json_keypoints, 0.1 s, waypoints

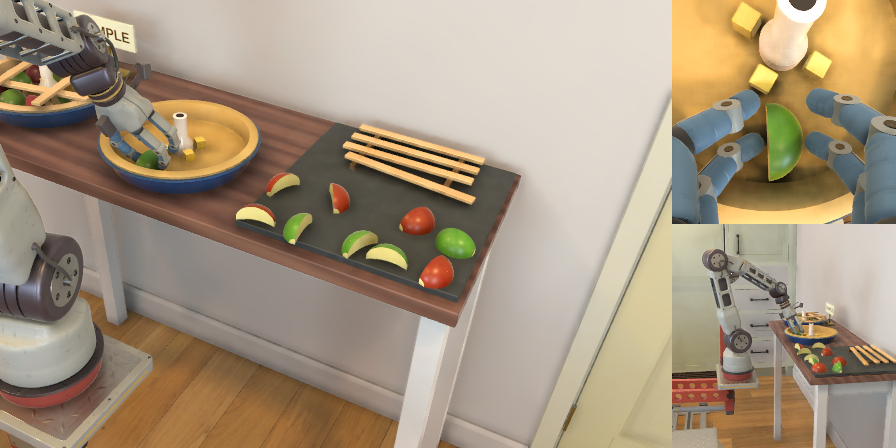R 652 20 45, 43 -17 -89, -5 -99 16, 33, tips 19 -24 146, 18 24 147, -18 24 147, -18 -24 147. Base. Camera -177 -669 683, 75 30 -60, 42 -91 7
{"arm": {"points": [600.6, 40.1, 151.0, 653.7, 45.6, 40.4, 650.9, -6.1, 48.9], "thumb": [18.8, -24.4, 146.3], "index": [18.4, 24.2, 146.8], "middle": [-18.4, 24.3, 146.6], "ring": [-18.4, -24.5, 146.6]}, "base": [0.0, 0.0, 0.000]}

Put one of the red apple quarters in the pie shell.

{"arm": {"points": [601.3, 37.2, 171.7, 654.6, 44.8, 60.7, 651.6, -11.1, 70.0], "thumb": [18.9, -27.4, 146.3], "index": [18.4, 27.1, 146.8], "middle": [-18.4, 27.3, 146.7], "ring": [-18.4, -27.5, 146.6]}, "base": [0.0, -0.3, 0.000]}
